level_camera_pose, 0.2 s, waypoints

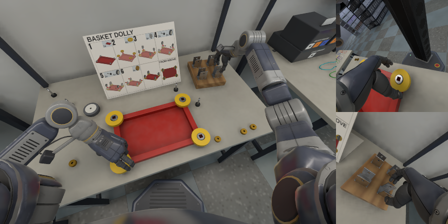R 274 500 609, 0 100 -1, -18 1 98, 47, tips 14 16 124, 24 78 125, 6 78 125, -10 40 66, -21 39 60. L -182 518 128, 0 100 -1, -90 0 45, 89, tips 15 5 124, 24 -99 126, 7 -99 126, -10 -40 66, -21 -39 59. Base. Head 0 57. Camera 598, 0 84 54, 100 0 0
R568625402500600499482501598047t500500500i500500500m500500500r500500500l500500500 L455630282500600499410500545089t500500500i500500500m500500500r500500500l500500500 B500500500 E500500

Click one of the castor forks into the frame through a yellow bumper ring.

R569630403500600500481500598047 L455629282500600499410500545089
